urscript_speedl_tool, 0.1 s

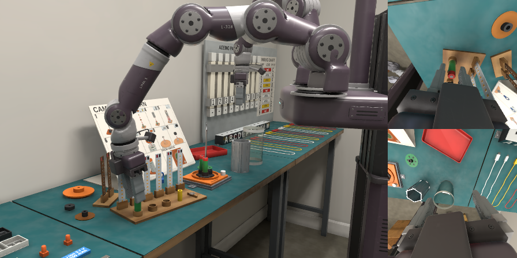R 205 153 1530, 0 100 0, 25 0 97, 94. L -147 340 889, 15 98 13, -65 0 76, 34. Base. Camera 407, 0 18 98, 100 -2 0

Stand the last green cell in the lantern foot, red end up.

speedl(in_tool([0.000, 0.000, 0.000, 0.00, 0.00, 0.00]), a=5) # right
rq_move(0) # right
speedl(in_tool([0.000, -0.007, -0.003, 0.00, 0.00, 0.00]), a=5) # left
rq_move(255) # left
set_base([0.000, 0.000, 0.00])
